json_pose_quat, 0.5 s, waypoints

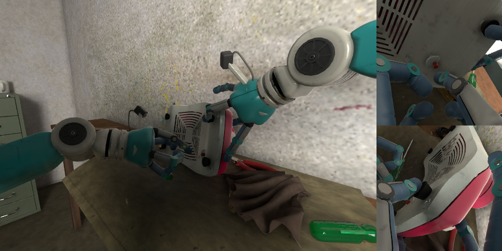R 482 290 161, 19 85 -50, 92 -33 -21, 57, tips 0 -36 123, 75 0 122, 0 34 123, -84 0 118. L 419 335 94, 84 -50 -19, 14 -14 98, 6, tips 0 0 123, 19 0 91, 0 -19 91, -19 0 91. Head 44 12. Camera 146 65 234, 70 68 -21, 69 -72 0
{"right": {"position": [0.482, 0.290, 0.161], "rotation": [0.357, -0.737, -0.454, -0.352], "gripper": 0.057, "thumb": [0.000, -0.036, 0.123], "index": [0.075, 0.000, 0.122], "middle": [0.000, 0.034, 0.123], "ring": [-0.084, 0.000, 0.118]}, "left": {"position": [0.419, 0.335, 0.094], "rotation": [0.544, 0.680, 0.366, 0.327], "gripper": 0.006, "thumb": [0.000, 0.000, 0.123], "index": [0.019, 0.000, 0.091], "middle": [0.000, -0.019, 0.091], "ring": [-0.019, 0.000, 0.091]}, "head": [0.768, 0.211]}

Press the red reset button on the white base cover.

{"right": {"rotation": [0.358, -0.738, -0.453, -0.350], "gripper": 0.042, "thumb": [0.000, -0.027, 0.121], "middle": [0.000, 0.022, 0.119]}, "left": {"position": [0.423, 0.332, 0.092], "rotation": [0.544, 0.677, 0.372, 0.326], "ring": [-0.019, 0.000, 0.090]}, "head": [0.767, 0.212]}
